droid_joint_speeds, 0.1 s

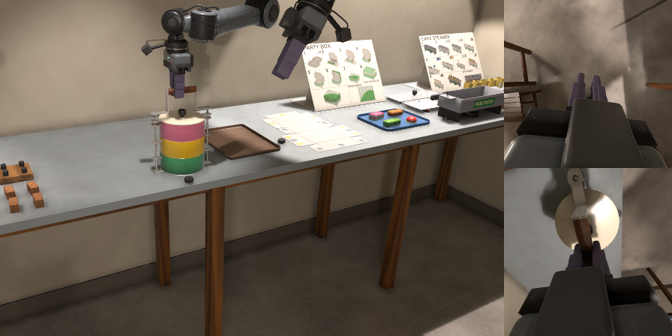R joints -20 8 -9 114 66 -95 138, 277 -301 1046, 1 0 -100, 23 97 0, 19. L joints 73 64 -97 136 -62 -52 115, 411 246 1239, 56 0 -83, -47 -83 -32, 14. Torso joints 751. Base. Camera 1141 924 1469, -64 -66 -41, -73 68 4

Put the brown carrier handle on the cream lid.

[0.01, -0.08, 0.05, -0.04, -0.01, 0.06, -0.08, 1.00, 0.00, 0.00, 0.00, 0.00, 0.00, 0.00, 0.00, 0.85, 0.000, 0.000, 0.000, 0.00]
